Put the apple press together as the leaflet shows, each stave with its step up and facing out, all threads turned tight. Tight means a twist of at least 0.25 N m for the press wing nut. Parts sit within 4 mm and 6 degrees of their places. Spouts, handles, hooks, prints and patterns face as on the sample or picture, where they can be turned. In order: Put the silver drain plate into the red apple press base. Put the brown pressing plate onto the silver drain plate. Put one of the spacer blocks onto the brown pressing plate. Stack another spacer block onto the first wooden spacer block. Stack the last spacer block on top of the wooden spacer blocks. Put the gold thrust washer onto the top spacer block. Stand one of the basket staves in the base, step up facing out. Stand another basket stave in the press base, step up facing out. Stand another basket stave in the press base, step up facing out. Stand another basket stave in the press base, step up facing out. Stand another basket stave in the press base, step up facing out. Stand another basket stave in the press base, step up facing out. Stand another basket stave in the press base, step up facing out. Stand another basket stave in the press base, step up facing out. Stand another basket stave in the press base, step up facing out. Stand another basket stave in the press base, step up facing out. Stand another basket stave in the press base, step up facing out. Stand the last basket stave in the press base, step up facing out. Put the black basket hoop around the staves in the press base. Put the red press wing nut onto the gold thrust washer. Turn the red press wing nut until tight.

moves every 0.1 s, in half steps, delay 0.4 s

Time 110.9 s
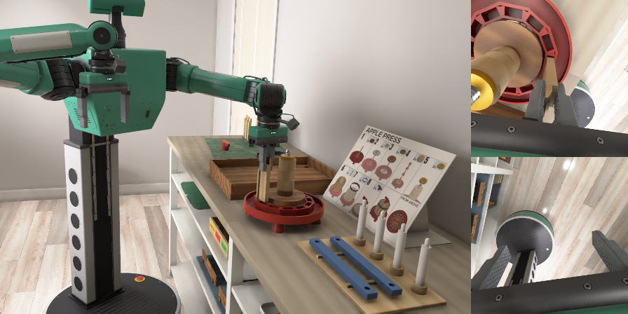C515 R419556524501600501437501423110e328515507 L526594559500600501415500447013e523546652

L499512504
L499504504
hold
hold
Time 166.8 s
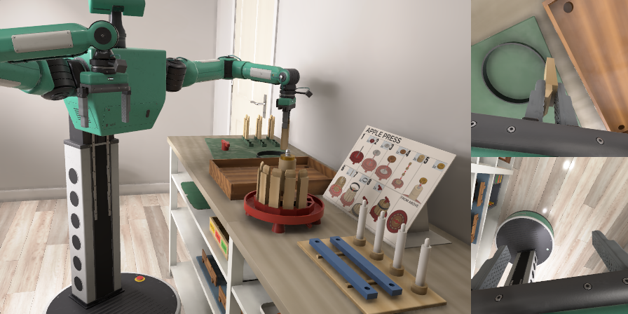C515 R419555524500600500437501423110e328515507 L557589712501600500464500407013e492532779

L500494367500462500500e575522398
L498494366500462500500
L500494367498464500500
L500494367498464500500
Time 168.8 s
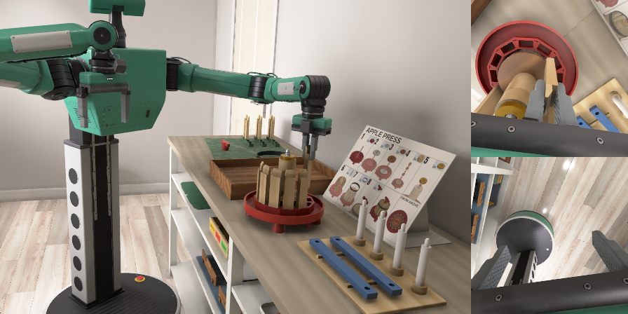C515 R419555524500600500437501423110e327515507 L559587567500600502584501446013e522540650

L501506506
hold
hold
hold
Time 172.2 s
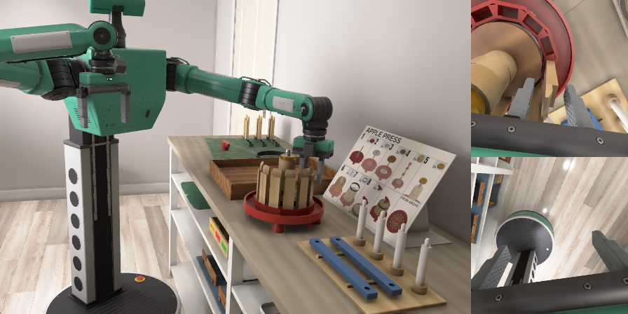C515 R419556524501600500437501423110e327515507 L560600560501600502588500453040e518546643

L499436506
L497424512
L497440530500498500500
L496466551
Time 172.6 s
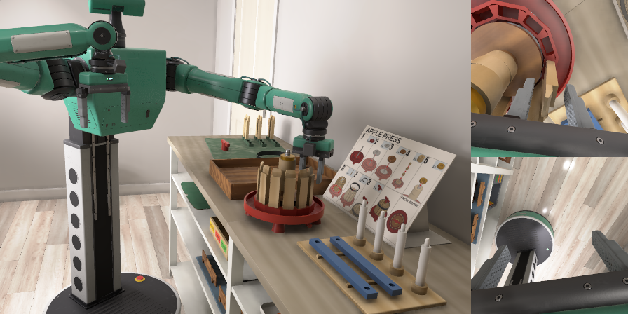C515 R419556524501600501437501423110e327515507 L560598560501600502588500453040e518544643

L493488583500494502500
L489498610500492502500
L486504630500490502500
L482502640500490500500
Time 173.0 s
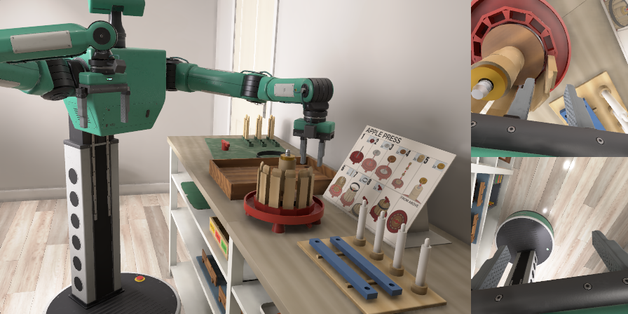C515 R418556524501600501437501423110e327515507 L560586562502600502589499454040e520539646

L477502642500490500500
L475502640500490502500
L475504640501490502500
L477504642501490502500
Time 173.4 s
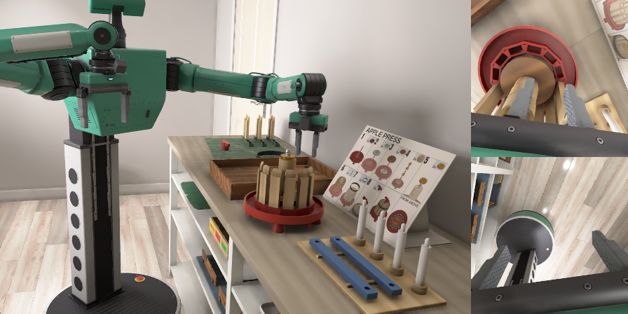C515 R419555524501600501437501423110e327515507 L557585586501600501591499459040e532544678

L475504642500490502500
L475504640500490502500
L475504640501490502500
L475504640501490502500
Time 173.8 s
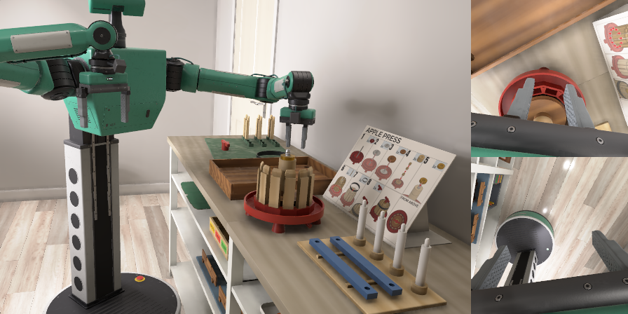C515 R419555524501600501437501423110e327515507 L553586612502600501594499465040e534546701

L475502640500490502500
L475502640500490500500
L475502640500490500500
L475502640500490502500
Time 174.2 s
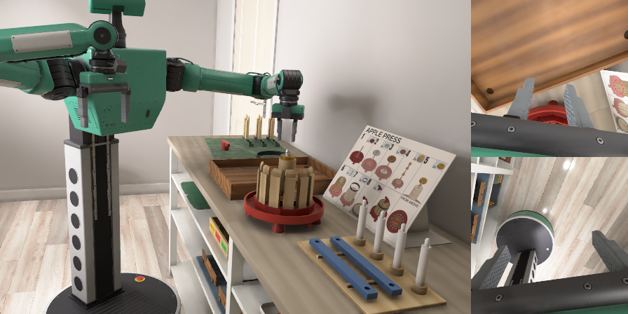C515 R419555524501600500437501423110e328515507 L548587644501600501596499473040e526545737

L476504638500490502500
L476504638502490500500
L476502638502490500500
L476500638500490500500e386458576
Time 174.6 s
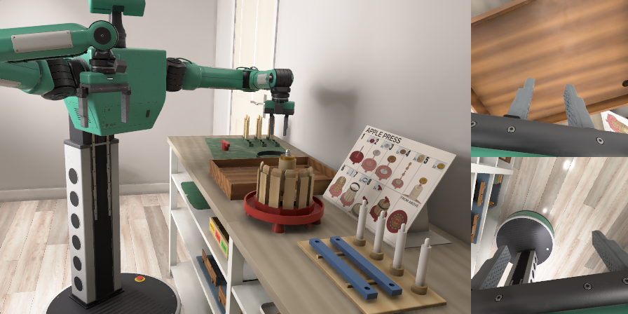C515 R419555524500600500437501423110e328515507 L544587670501600501598499479040e514541758

L474502638500490500500e385462563
L474502636500490500500
L476502636500490500500
L476502638500490500500
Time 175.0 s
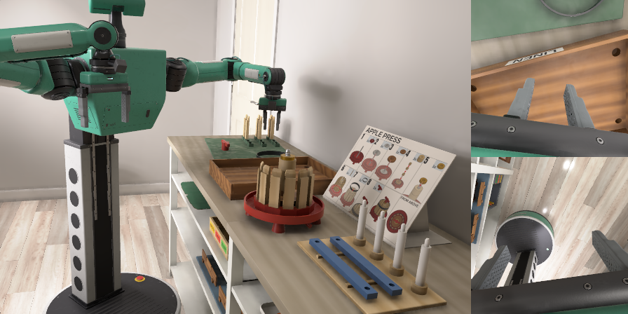C515 R419555524500600500437501423110e328515507 L539588699500600501599500486040e492531779

L476502638502490500500e400476524
L476502638502490500500e408484517
L476502636500490500500e417488511
L476502636500490500500e426492507
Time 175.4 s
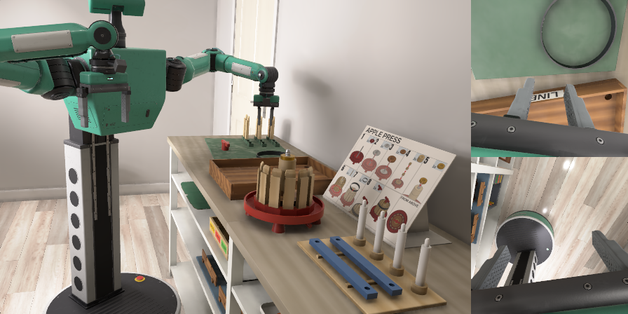C515 R419555524500600500437501423110e328515507 L534589732500600500600500494040e461520793

L476502638500490500500
L476502638500490500500
L476502638502490500500e452500501
L476502636502490499500e463508502
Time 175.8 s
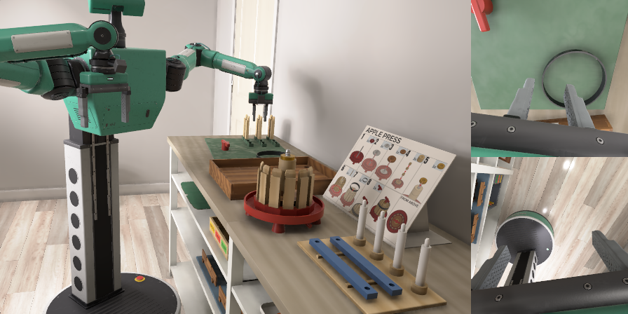C515 R419555524500600500437501423110e328515507 L529590761500600500600500502040e443518796

L476502636500490498500e473512502
L476502636500490500500e487510501
L477502626502492500500e498510501
L480502610502492500500e504508501
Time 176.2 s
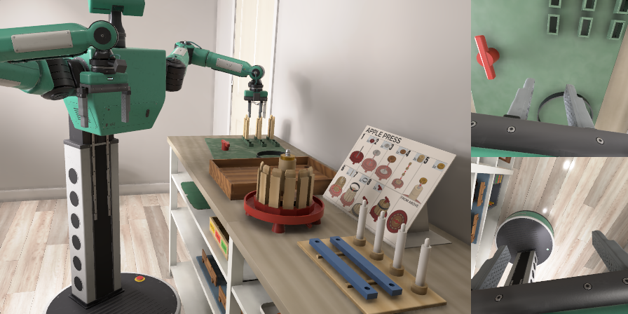C515 R419555524500600500437501423110e328515507 L525590786500600500600500508040e435517796

L485500581e506508501
L491500549
L495498521502498500500
hold
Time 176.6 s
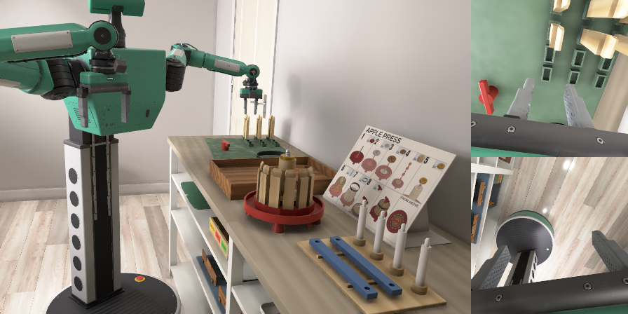C515 R419555524500600500437501423110e328515507 L521591815500600500599500515040e431520796

hold
L498498500
L498500500
L497506497500502498500
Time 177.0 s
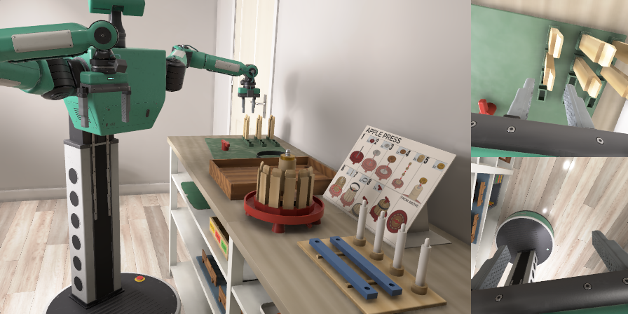C515 R419555524500600500437501423110e328515507 L519591827500600500598500518040e432521797

L497516495
L497534497500502500500
L496550499
L498550500e503526503
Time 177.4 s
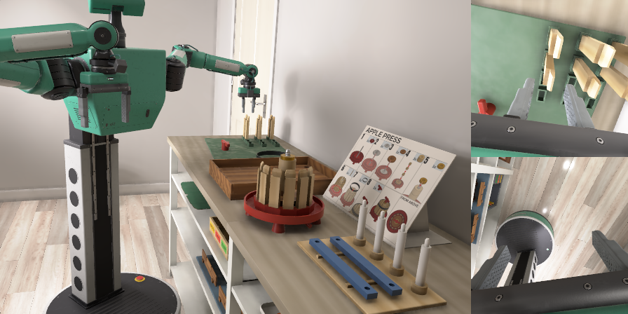C515 R419555524500600500437501423110e328515507 L519591827500600500598500518040e432521797

L498538500e503524503
L498526500e504510501
L496516499e502506500
Le500502500
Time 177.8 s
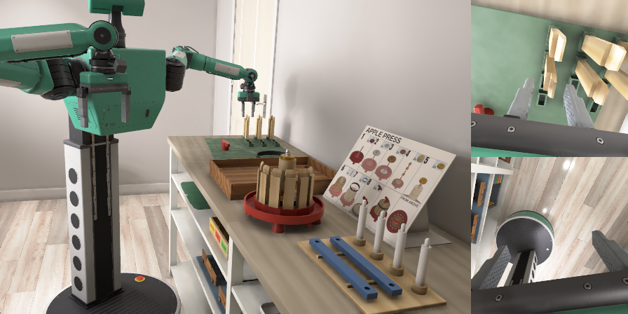C515 R419555524500600500437501423110e328515507 L518598826500600500599500516040e433523797

L498500500
hold
L498498501498500500460
hold
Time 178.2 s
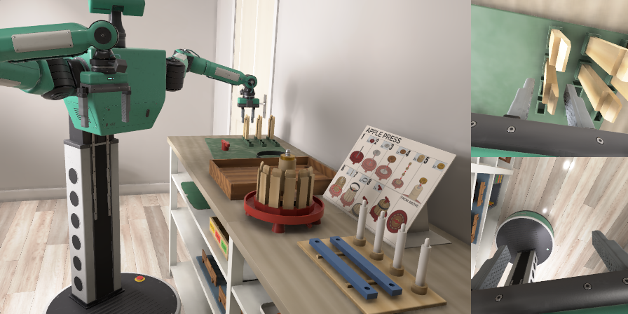C515 R419555524500600500437501423110e328515507 L518605826500600500599500516040e433527797

L498498500
hold
hold
hold
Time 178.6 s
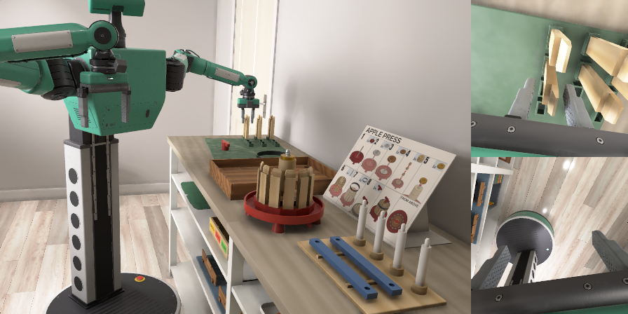C515 R419555524500600500437501423110e328515507 L518605826500600500599500517028e434526797

hold
hold
L497498497
hold
L497498497
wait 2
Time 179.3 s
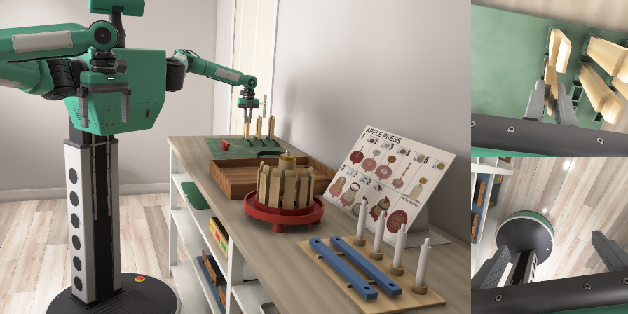C515 R419555524500600500437501423110e328515507 L518605826500600500599500517013e434526797

L496484499
L497466497500502500500
L498442491500504500500
L501430480500508500500e488478497
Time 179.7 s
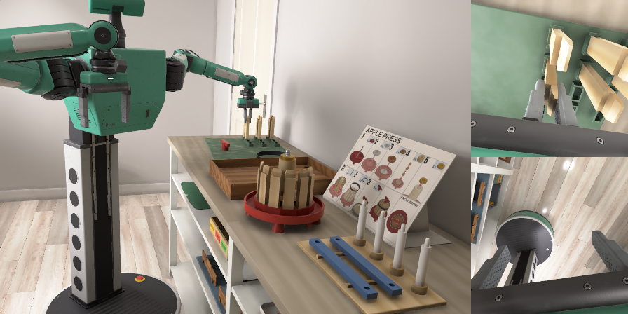C515 R419555524500600500437501423110e328515507 L518605826500600500599500517013e433526797

L505440454498516500500
L509460426498526500500
L514478396500538500500
L519490375500546500500e502492499
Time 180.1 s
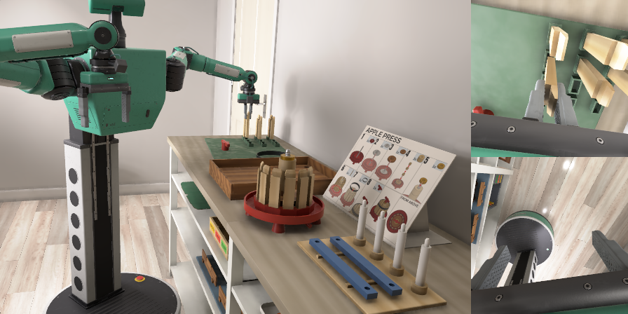C515 R419555524500600500437500423110e328515507 L518597825500600500599500515013e432523797

L521494367500548500500e516498500
L521496365498548500500e522504501
L521496365498550500500e533504501
L521496367498550500500e545506500
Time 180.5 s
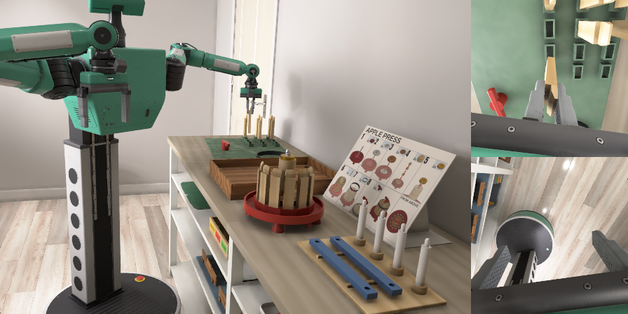C515 R419555524500600500437500423110e328515507 L522590804500600500599500488013e431519796

L521496367498548500500e556506499
L521494365498548500500e564508497
L521494365498548500500e573512495
L521496367500550500500e587518489
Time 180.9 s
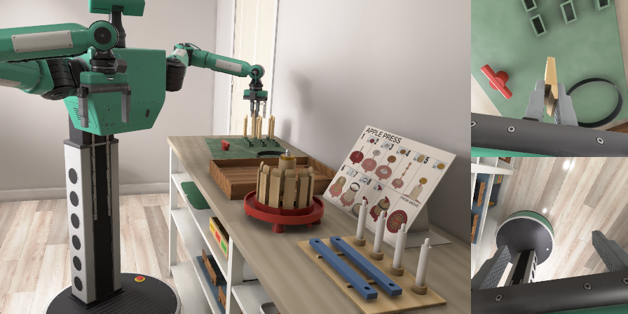C515 R419555524500600500437501423110e328515507 L527589775500600500589500454013e438519796

L521496367500550500500
L521496367498548500500
L520494369498548500500
L521494367500548500500
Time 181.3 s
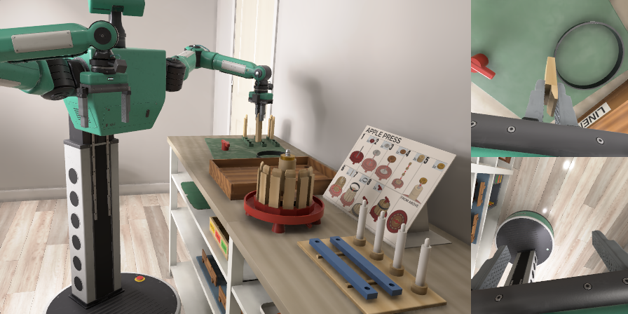C515 R419555524500600500437501423110e328515507 L532589747499600500567500426013e453522795

L521494367500550500500
L521496367500550500500
L521494367498548500500
L521494367498548500500
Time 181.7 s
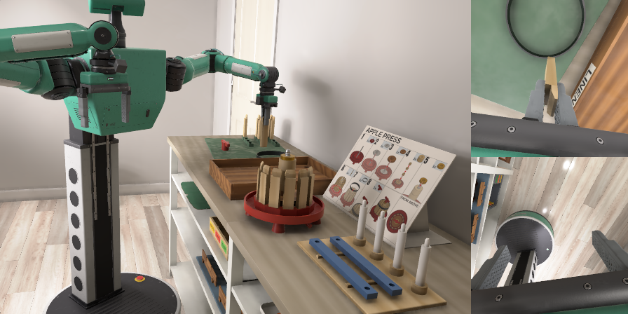C515 R419555524500600500437501423110e328515507 L536588723499600500541500409013e469525791

L521494367500548500500
L521494367500548500500
L521494367500548500500e594530386
L521494367499550498500
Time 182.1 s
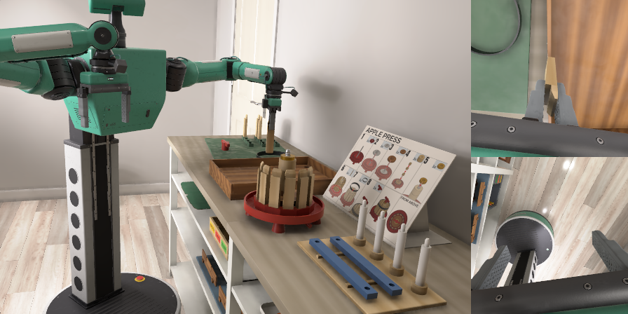C515 R419555524500600500437501423110e328515507 L541588691498600500501500400013e499534773

L521494367499550498500
L520496369500548500500
L520494369500548500500
L521496367498548500500
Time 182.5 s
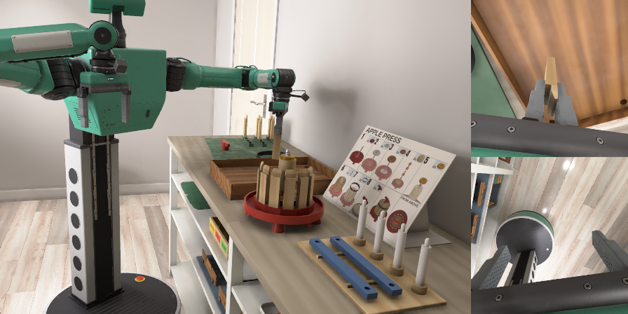C515 R419555524500600500437500423110e328515507 L546587662498600501466500406013e519541750

L521496367499548498500
L520494369499548498500
L522494370500550498500
L522494370500550498500
